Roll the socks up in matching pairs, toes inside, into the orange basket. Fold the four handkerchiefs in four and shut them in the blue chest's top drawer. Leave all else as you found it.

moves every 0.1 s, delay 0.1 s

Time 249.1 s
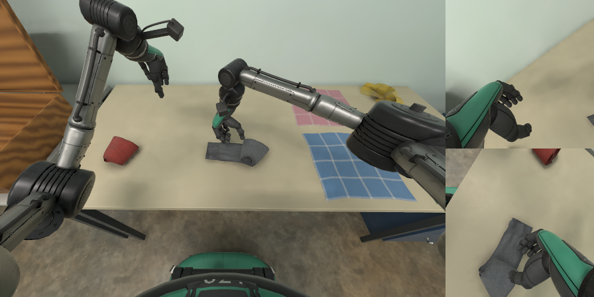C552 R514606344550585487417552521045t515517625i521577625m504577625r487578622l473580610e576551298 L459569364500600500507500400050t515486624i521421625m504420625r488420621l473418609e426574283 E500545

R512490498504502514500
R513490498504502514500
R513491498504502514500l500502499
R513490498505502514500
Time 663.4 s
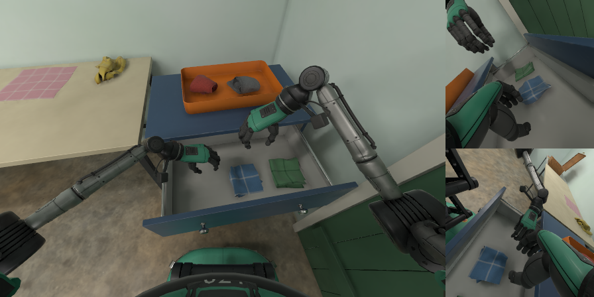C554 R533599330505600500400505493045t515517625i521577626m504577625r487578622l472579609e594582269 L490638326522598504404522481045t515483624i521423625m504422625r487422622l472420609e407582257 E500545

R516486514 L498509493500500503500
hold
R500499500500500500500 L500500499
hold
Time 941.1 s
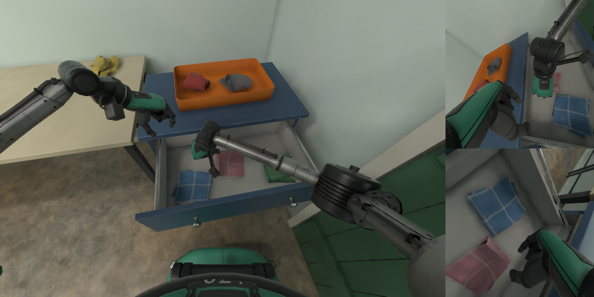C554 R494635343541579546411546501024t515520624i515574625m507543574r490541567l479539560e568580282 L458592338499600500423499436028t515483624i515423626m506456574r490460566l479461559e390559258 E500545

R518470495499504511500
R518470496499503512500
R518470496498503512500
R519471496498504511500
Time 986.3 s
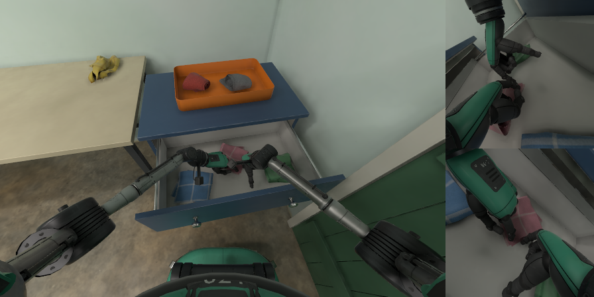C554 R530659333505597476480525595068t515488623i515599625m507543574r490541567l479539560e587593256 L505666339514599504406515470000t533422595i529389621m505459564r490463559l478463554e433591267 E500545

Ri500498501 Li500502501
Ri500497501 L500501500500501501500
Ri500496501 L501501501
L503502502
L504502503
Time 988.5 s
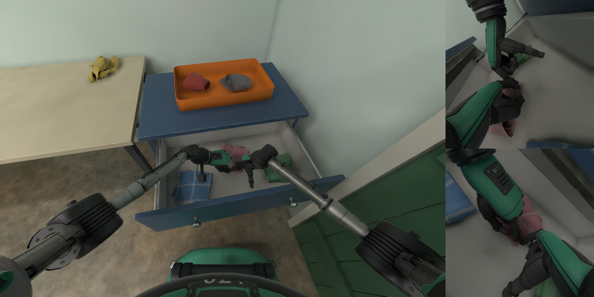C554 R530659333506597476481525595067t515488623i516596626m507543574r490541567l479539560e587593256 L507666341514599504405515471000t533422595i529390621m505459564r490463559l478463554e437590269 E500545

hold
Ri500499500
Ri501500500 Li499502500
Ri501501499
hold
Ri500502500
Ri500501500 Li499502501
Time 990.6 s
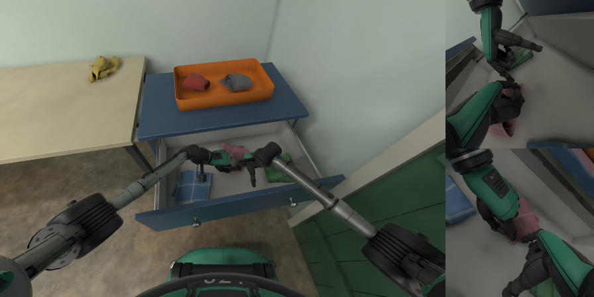C554 R532654332505597476480525595071t515488623i516604624m507543574r490541567l479539560e589592255 L508666341514599504405515471000t533422595i529390621m505459564r490463559l478463554e437590269 E500545

R507494516
R507495520
R507495521
R507495520 Li500503501
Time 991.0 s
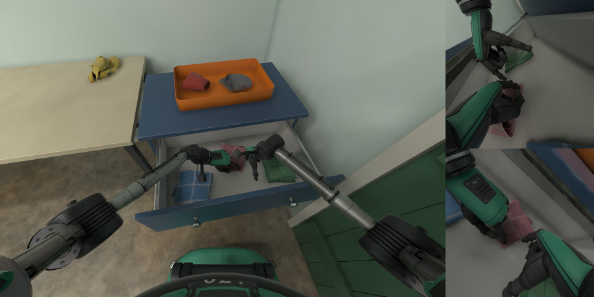C554 R534652338505597476479525595072t515488623i516606624m507543574r490541567l479539560e589591259 L508666341514599504405515471000t533422595i528390621m505459564r490463559l478463554e437590269 E500545

R506495519
R504497512
hold
hold
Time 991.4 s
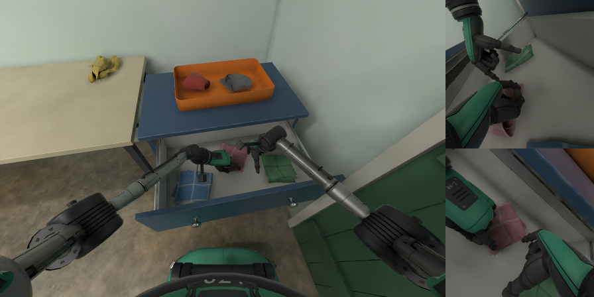C554 R536650345505597476479525595072t515488623i516606624m507543574r490541567l479539560e587589263 L508666341514599504405515471000t533422595i529390621m505459564r490463559l478463554e437590269 E500545

hold
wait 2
R498503503503500501500
R497506506506500501500
R496507507506500501500
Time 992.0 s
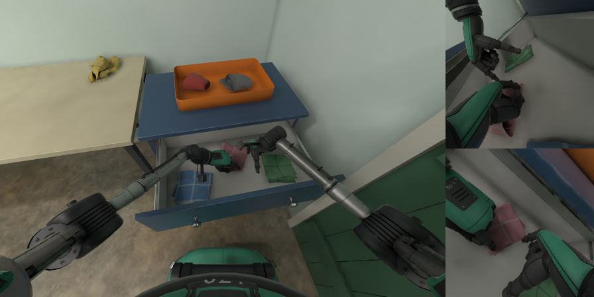C554 R536650345505597476479524595072t515488623i516606624m507543574r490541567l479539560e587590263 L508666341514599504405515471000t533422595i529390621m505459564r490463559l478463554e437590269 E500545

R496508506506500501500
R498508504 Li499503500
R500509501
R500508500
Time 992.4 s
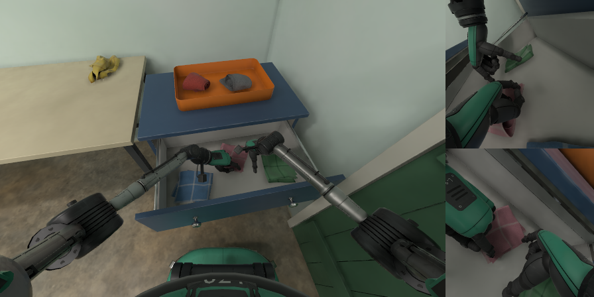C554 R535654348503599485479516597072t515488623i516605624m507543574r490541567l479539560e586591262 L508666341514599504405515471000t533422595i529390621m505459564r490463559l478463554e437590269 E500545

R500509500
R500508500 Li500503502
R500508500
hold
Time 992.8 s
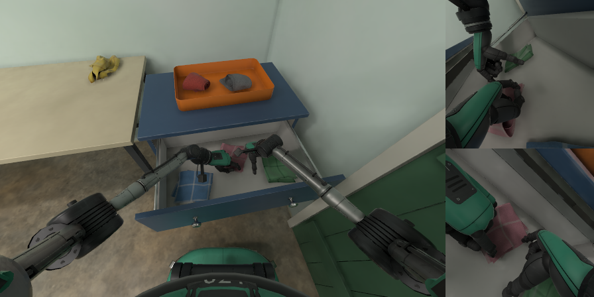C554 R535658348503599485479516597072t515488623i516605624m507543574r490541567l479539560e585591262 L507666341514599504405515471000t533422595i529390621m505459564r490463559l478463554e437590269 E500545

R500502500
hold
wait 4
R500501500 Li499503501
hold
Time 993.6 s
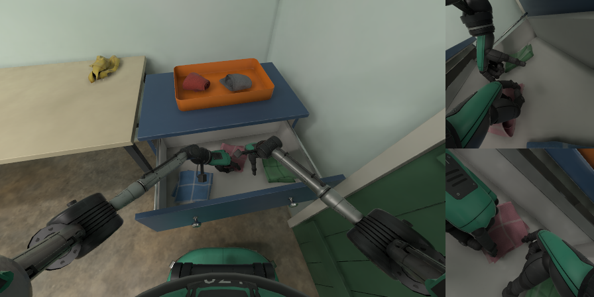C554 R535659348503599485479515597072t515488623i516605624m507543574r490541567l479539560e584592262 L507666341514599504405515471000t533422595i529390621m505459564r490463559l478463554e437590269 E500545

R500501500
hold
R500501500
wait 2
Ri499500500
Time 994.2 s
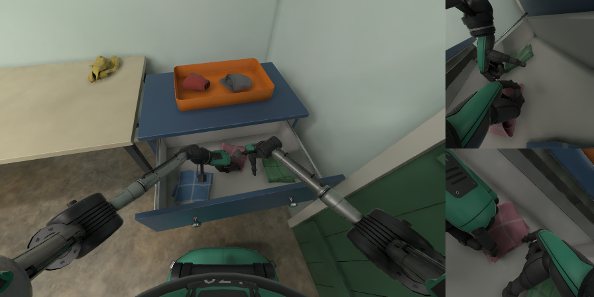C554 R535660348503599485479515597072t515488623i515606624m507543574r490541567l479539560e584592262 L508666341514599504405515471000t533422595i529390621m505459564r490463559l478463554e437590269 E500545

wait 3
R500501500
Li500502501
R500501500
hold
R500501500500501500500
Ri501500500
hold
R501501501
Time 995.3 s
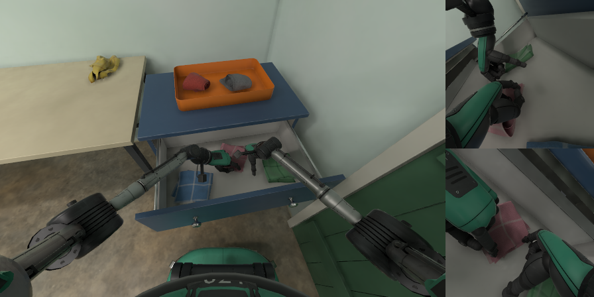C554 R535660348503599485480515597071t515488623i515605624m507543574r490541567l479539560e584592261 L507666341514599504405515471000t533422595i529390621m505459564r490463559l478463554e437590269 E500545

R501501503
R501502504
R501502506i500503499 L499501501
R501502506 L499502502500499502500
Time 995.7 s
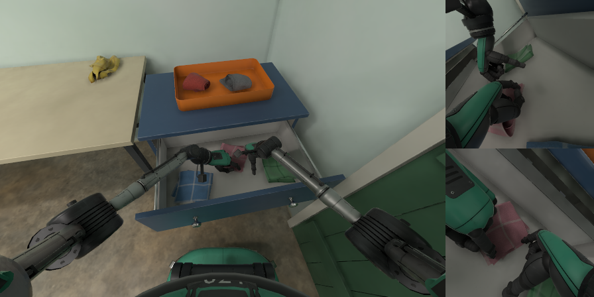C554 R535660349503599486480515597070t515488623i516603625m507543574r490541567l479539560e584592262 L507666341514599504405515471000t533422595i529390621m505459564r490463559l478463554e437590269 E500545

R502502506499499499500i499504498
R501502506 L500501501
R500502506499500500500 L501502502501500501500
R500502506i499505498 L501502504502500502500i499503502
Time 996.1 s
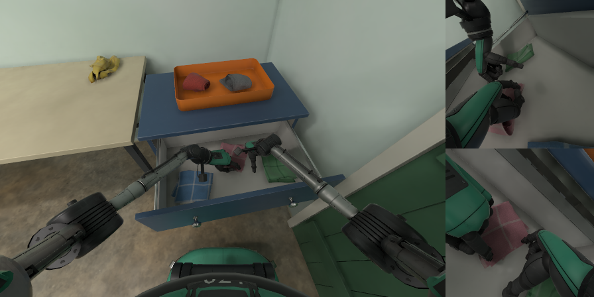C554 R535660352503599486479515597070t515488623i515602625m507543574r490541567l479539560e583591264 L507666342513599505405514471000t533422595i529390621m505459564r490463559l478463554e437590270 E500545

R500502507 L502501504503500502500
R500502507i500507498 L502501504503500502500i499504502
R500502507i500506498 L502502503503500501500i500504501
R500502507 L502502503503500502500i500503501
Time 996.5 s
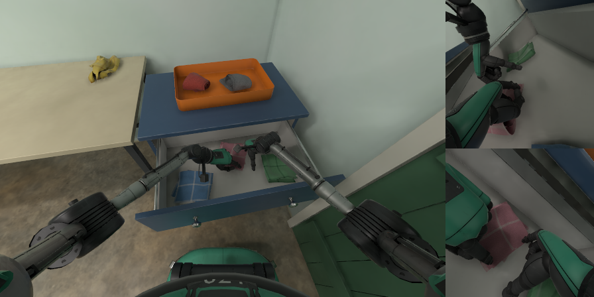C554 R535660355503599485479515597071t515488623i515605624m507543574r490541567l479539560e581590266 L508665343512599509405514471000t533422595i528389622m505459564r490463559l478463554e437590270 E500545

R499502507i500504498 L502501503503500502500i501504501
R499502506 L502501503
R500502504 L501501501501501501500
hold
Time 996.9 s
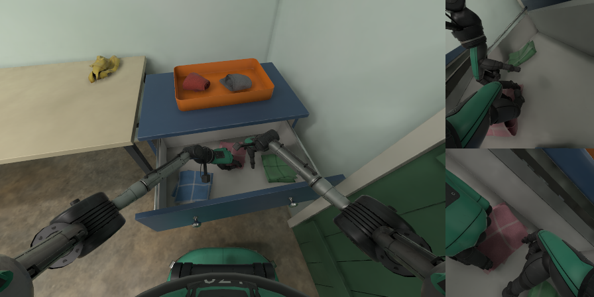C554 R534660357503599486479515597071t515488623i515604624m507543574r490541567l479539560e579590268 L509665345511599512405514472000t533422595i528391622m505459564r490463559l478463554e438590270 E500545

L500502500500500501500i501503500
Ri500507497
hold
Ri501508497
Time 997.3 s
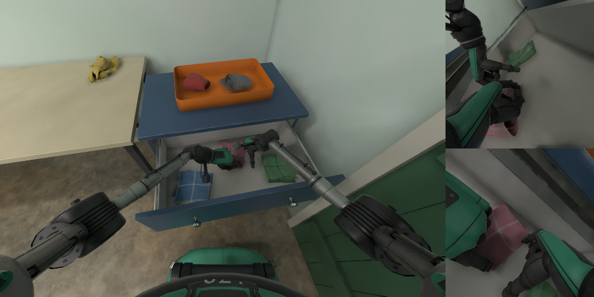C554 R534660357503599486479515597071t515488623i515603624m507543574r490541567l479539560e579590268 L509665345511599513405514472000t533422595i528391621m505459564r490463559l478463554e438590270 E500545

hold
Ri500508497
L499501500i501502501
hold
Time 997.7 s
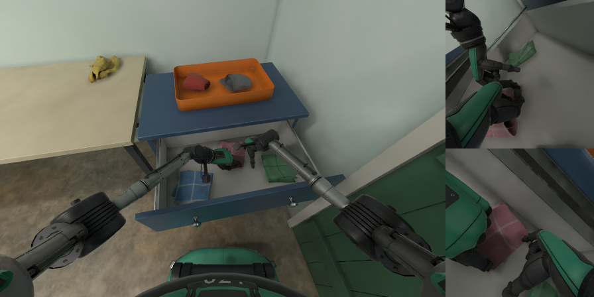C554 R534660357503599486479515597073t515488623i516608623m507543574r490541567l479539560e579590268 L509665345511599513405514472000t533422595i529391621m505459564r490463559l478463554e438590270 E500545

hold
R501499500i499502499 L500499500i501503502
R501496499i499501499 L499496500
R501493498498500499500i499500500 L499493500i501502501
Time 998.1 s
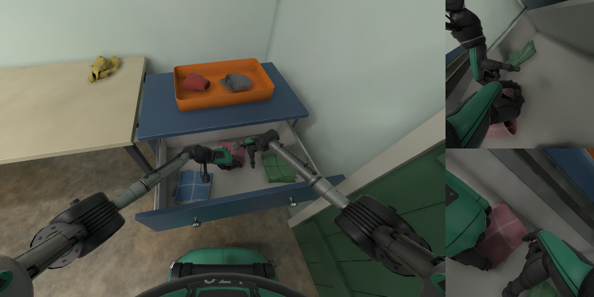C554 R534660357503599485479515597074t515488623i515610622m507543574r490541567l479539560e579590268 L509665345511599513405514472000t533422595i529390621m505459564r490463559l478463554e438590270 E500545

R500491498i500497501 L499491500
R502490496i500496502 L495487497499500500500i500499499
R505490491 L488483493498500499500i499498499
R506489488 L484481490497500499500i499498499
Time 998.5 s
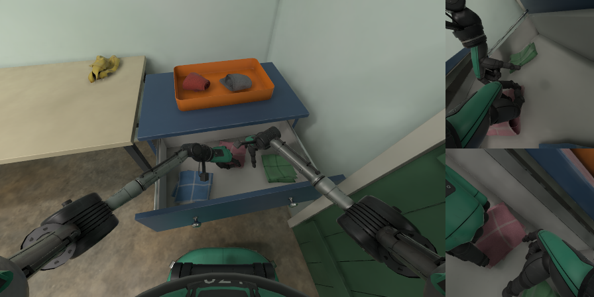C554 R535657356504599484479517596073t515488623i515607623m507543574r490541567l479539560e580589268 L508662344510599512405514472000t533422595i530392622m505459564r490463559l478463554e434590269 E500545

R506489487 L482481488497501499500
R506489488 L482481489497501499500
R507490488 L482481490497500499500
R508489488 L482480489496500500500
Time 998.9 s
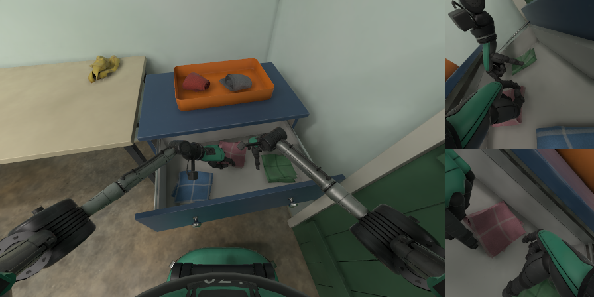C554 R538652350504599484479516596072t515488623i515606624m507543574r490541567l479539560e586590263 L500652339512599508405514472000t533422595i529391621m505459564r490463559l478463554e424588265 E500545

R507490487 L482480489496500500500
R505492491 L487485492
L494494496
R500499499
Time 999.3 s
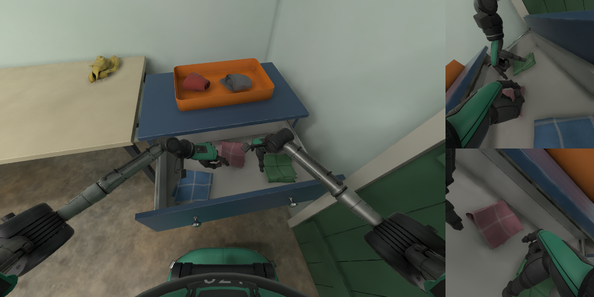C554 R541648346504599484479516596072t515488623i515606624m507543574r490541567l479539560e591590260 L493645335512599505405513471000t533422595i529390621m505459564r490463559l478463554e416586262 E500545

R500500500
hold
hold
R501494499 L495502507503500501500
R502488498 L491504514506500502500
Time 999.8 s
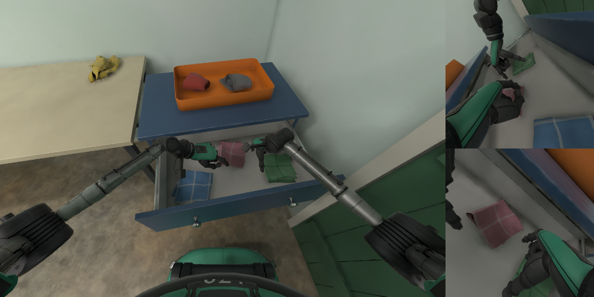C554 R541648346504599484479517596072t515488623i515606624m507543574r490541567l479539560e591589259 L493646335512599504405513471000t533422595i529390621m505459564r490463559l478463554e416586262 E500545

R503485498500501501500 L489505518508500503500
R503485497 L490505517508500504500
R503485497 L489506517508500504500
R503485498 L489506517508500504500
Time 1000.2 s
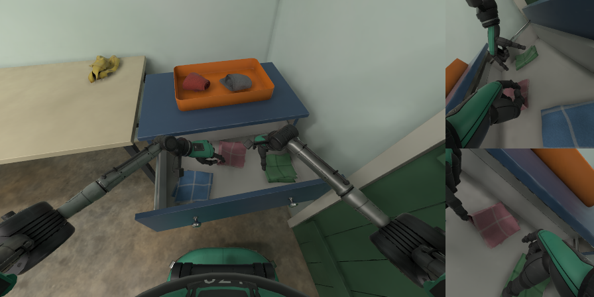C554 R542643345503599484480516597072t515488623i515606624m507543574r490541567l479539560e594589258 L490647341509599513405512472000t533422595i529390621m505459564r490463559l478463554e416585263 E500545

R503485498 L489506517508499504500
R503484498 L491506516508499503500
R503483498 L494508510505500502500
R503481499 L499509504
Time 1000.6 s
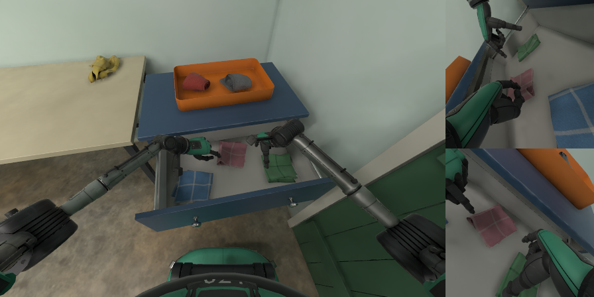C554 R543636344503599484480516597072t515488623i515606624m507543574r490541567l479539560e596587258 L484650349503597525404510473000t533422595i529390621m505459564r490463559l478463554e417585264 E500545

R503480499 L502510501
R502480499500500500500 L502510501
R502480498 L501510501
R503480498 L501510501
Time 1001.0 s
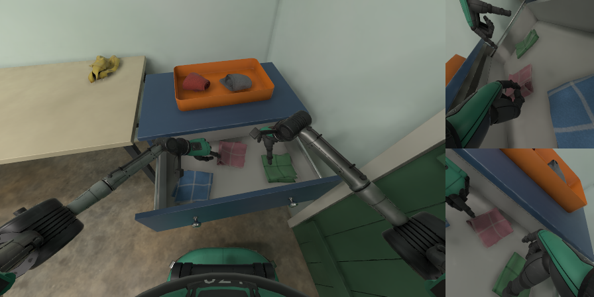C554 R544628343503599484480516597072t515488623i515606624m507543574r490541567l479539560e598586259 L484655351502596526404509473000t533422595i529390621m505459564r490463559l478463554e419586265 E500545

R503480498501500501500 L502509500
R503480499503500501500 L502508500
R503481498503500500500 L502508500
R502480498503500500500e508493500 L503508500
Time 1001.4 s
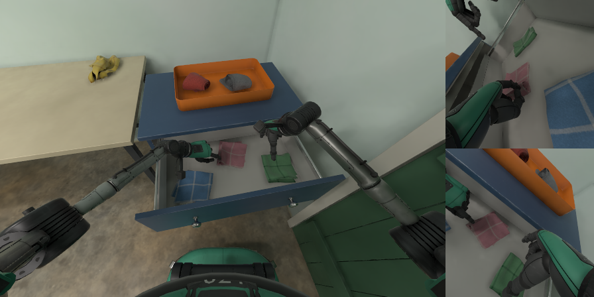C554 R545620343502599486480514597072t515488623i515606624m507543574r490541567l479539560e601584259 L485659351502596526404509473000t533422595i529390621m505459564r490463559l478463554e422587265 E500545

R502480499503500501500 L502508500
R502481499503500501500 L502507500
R502488499
L501501500
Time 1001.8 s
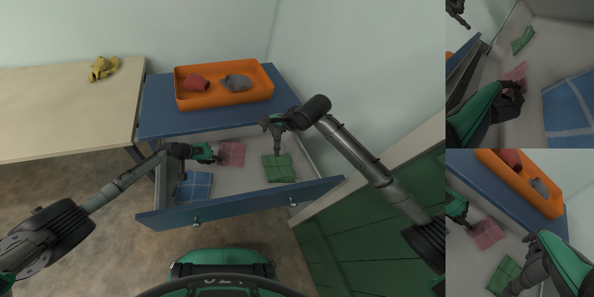C554 R546612342502600491480509598072t515488623i515606624m507543574r490541567l479539560e603582259 L486662351502596526404509473000t533422595i529390621m505459564r490463559l478463554e424588266 E500545

hold
hold
L498493500
R500500499 L497487499
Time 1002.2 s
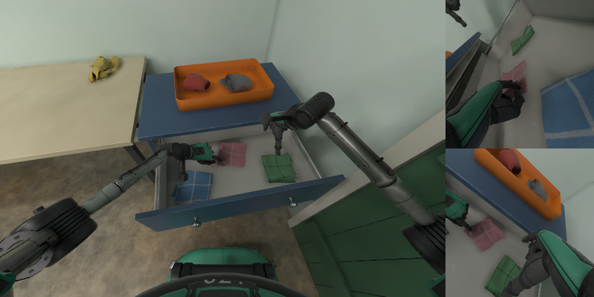C554 R547611342502600491480509598072t515488623i515606624m507543574r490541567l479539560e604582259 L486663351502596526404509473000t533422595i529390621m505459564r490463559l478463554e425588266 E500545

L496484498
L496484498
L496484498
L496483497
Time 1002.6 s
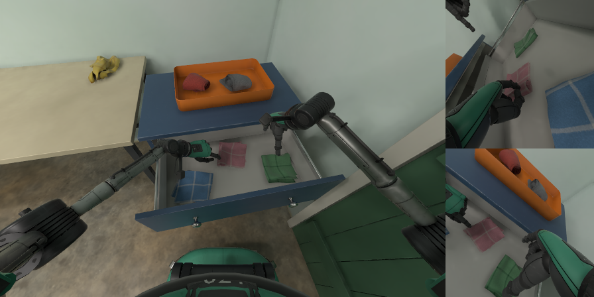C554 R547611342502600491480509598072t515488623i515606624m507543574r490541567l479539560e604582259 L485656351502596527404509473000t533422595i529390621m505459564r490463559l478463554e421587265 E500545

L493476493496497500500
L489469489493495500500e478488497
L487465487491494500500
L487465486490494500500
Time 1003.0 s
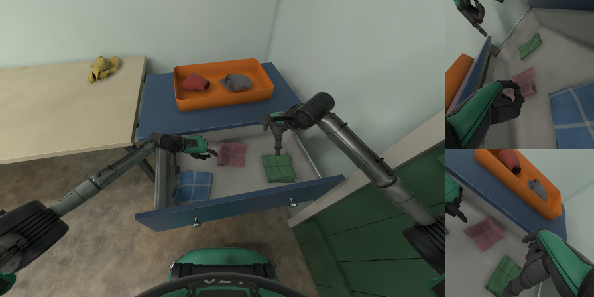C554 R547611342501600491480509598072t515488623i515606624m507543574r490541567l479539560e604582258 L481645347501598521405508468000t533422595i529390621m505459564r490463559l478463554e414584263 E500545

L487464486490493500500
L487464486490493500500
L487464486490494500500
L488467488491494499500
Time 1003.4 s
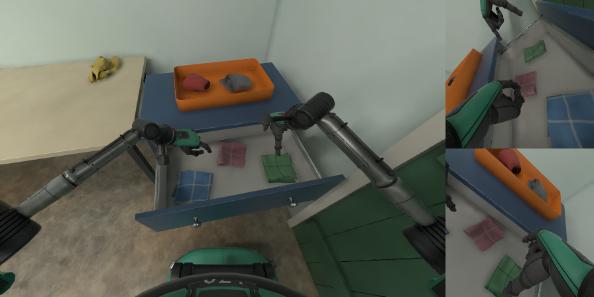C554 R547611342501600491480509598072t515488623i515606624m507543574r490541567l479539560e604582258 L475630340500600507409503458000t533422595i529390621m505459564r490463559l478463554e405578261 E500545

L492479493494496500500
L497492497
hold
hold
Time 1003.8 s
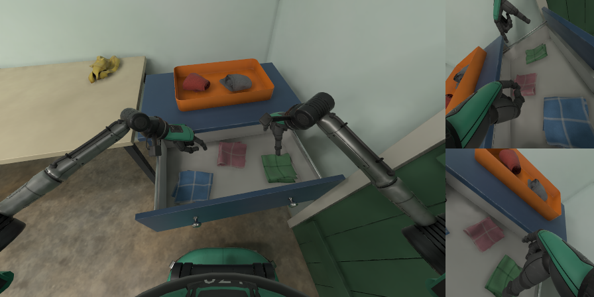C554 R547611342502600491480509598072t515488623i515606624m507543574r490541567l479539560e604582259 L473623337500600501411500454000t533422595i529390621m505459564r490463559l478463554e401575261 E500545

R500489502501501500500t500503501i500497501 L497484501500494499500
R500479503501503500500t500508502i500492502 L494467502500487499500
R500474503502504500500t500512501i500489501 L493459502500484500500
R500475503502505500500t500512501i500487501 L494461501499484500500
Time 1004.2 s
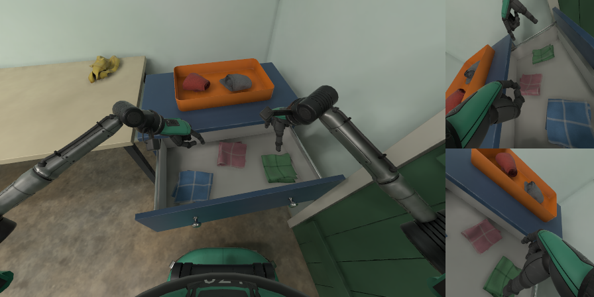C554 R547605343501600492483508598063t515493625i515600625m507543574r490541567l479539560e604581260 L471614338500600501417501444000t533422595i529390621m505459564r490463559l478463554e399573260 E500545

R500475504501505500500t500510500i500488500 L494461502499485500500
R500476504501504500500t500510500i500488500 L494462502500485500500
R500479504502504500500t500510500i500490500 L494469502500486500500
R500483504502505500500t500509500i500495500 L494477502500487500500
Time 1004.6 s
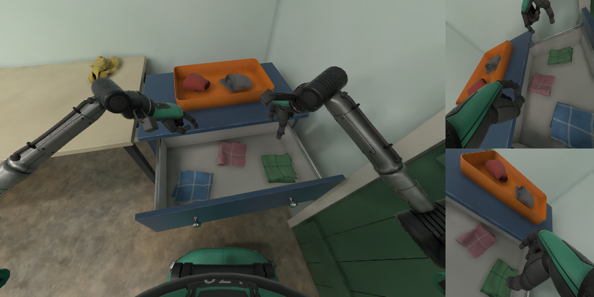C554 R547596344501600494488506599043t515506625i515585625m507543574r490541567l479539560e602579264 L469600338501600500430501429000t533422595i529390621m505459564r490463559l478463554e396569260 E500545

R500486503502505500500t500501500i500497500r500500499 L494482501500488500500
R501486504503505500500t500509499i501487499m500500498r500500498l500501498 L493482501500489501500
R501486504503504500500t500501500i500499500m499500500r500500499l500501500 L493482501500489501500
R500487503502504500500t500507499i500495499m500500499 L494483501499489500500
